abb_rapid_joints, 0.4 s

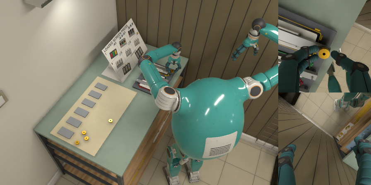R joints -20 109 65 122 -55 106 137, 267 -350 1153, 0 0 -100, 0 100 0, 126, tips 0 -75 146, 12 74 147, -12 74 147. L joints 91 29 -79 77 -95 81 -46, 505 14 860, 0 0 -100, -37 -93 0, 28, tips 0 23 145, 12 -22 147, -12 -22 147. Torso joints 471. Base. Camera -711 571 2262, 60 -15 -79, -23 -97 0
T_ROB_R: MoveAbsJ [-19.8,109.5,65.4,121.8,-55.2,106.0,137.2], vmax, fine, tool0;
T_ROB_R: g_MoveTo 126.1;
T_ROB_R: Set_thumb [0.0,-74.9,145.6];
T_ROB_R: Set_index [11.5,73.6,146.7];
T_ROB_R: Set_middle [-11.5,73.6,146.7];
T_ROB_L: MoveAbsJ [90.9,29.2,-78.6,76.7,-95.1,81.4,-45.6], vmax, fine, tool0;
T_ROB_L: g_MoveTo 27.7;
T_ROB_L: Set_thumb [0.0,22.7,145.4];
T_ROB_L: Set_index [11.5,-22.4,146.8];
T_ROB_L: Set_middle [-11.5,-21.8,146.7];
Set_torso [471.4];
Set_base [0.0,0.0,0.0];

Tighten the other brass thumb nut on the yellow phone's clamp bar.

T_ROB_L: MoveAbsJ [90.0,28.9,-77.0,76.3,-96.2,82.3,7.2], vmax, fine, tool0;
T_ROB_L: g_MoveTo 28.0;
T_ROB_L: Set_thumb [0.0,22.6,145.5];
T_ROB_L: Set_index [11.5,-22.7,146.8];
T_ROB_L: Set_middle [-11.5,-21.5,147.1];
